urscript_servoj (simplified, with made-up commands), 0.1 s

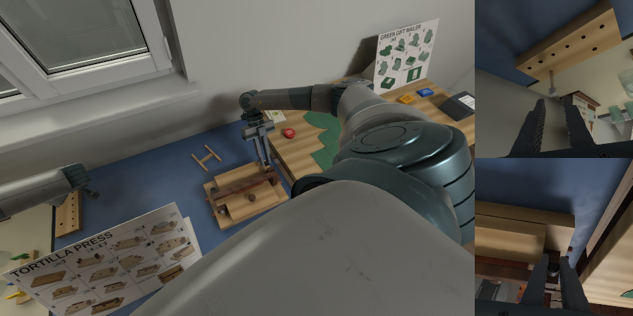R joints 41 56 -67 84 -90 99 -141, 386 -422 88, -61 16 -77, -25 -97 0, 19. L joints 75 21 -122 74 35 -75 -51, 767 297 117, 54 54 -64, -71 70 0, 29. Torso joints 846. Base. Head -39 57. Camera 111 -46 817, 42 -34 -84, -63 -78 0
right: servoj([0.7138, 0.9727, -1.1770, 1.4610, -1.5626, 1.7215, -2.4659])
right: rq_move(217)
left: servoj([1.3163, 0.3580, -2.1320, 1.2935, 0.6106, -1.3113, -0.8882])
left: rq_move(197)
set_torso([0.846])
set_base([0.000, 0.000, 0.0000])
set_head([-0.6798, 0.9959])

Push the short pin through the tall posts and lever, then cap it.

right: servoj([0.7134, 0.9716, -1.1767, 1.4619, -1.5620, 1.7213, -2.4625])
right: rq_move(254)
left: servoj([1.3150, 0.3590, -2.1325, 1.2917, 0.6092, -1.3089, -0.8883])
set_base([0.000, 0.000, 0.0005])
set_head([-0.6781, 0.9959])
